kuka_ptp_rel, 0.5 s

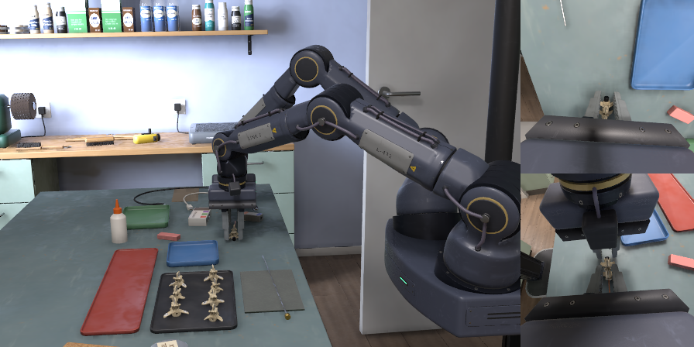R joints 5 48 -33 81 48 77 41, 513 -262 42, 3 71 -70, 100 -5 0, 16. L joints -41 79 -2 43 -12 69 -46, 517 -210 20, 0 -6 -100, 100 -4 0, 22. Torso joints 456. Base. Camera 535 1173 499, -6 -97 -23, -100 7 -2

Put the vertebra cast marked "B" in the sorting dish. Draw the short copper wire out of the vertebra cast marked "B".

R: PTP_REL {A1 -0.02, A2 0.23, A3 0.22, A4 0.51, A5 0.45, A6 -0.76, A7 -0.05}
R: GRIP(0.0)
L: PTP_REL {A1 0.09, A2 0.68, A3 -0.02, A4 -0.40, A5 -0.02, A6 -0.16, A7 0.00}
L: GRIP(0.3)
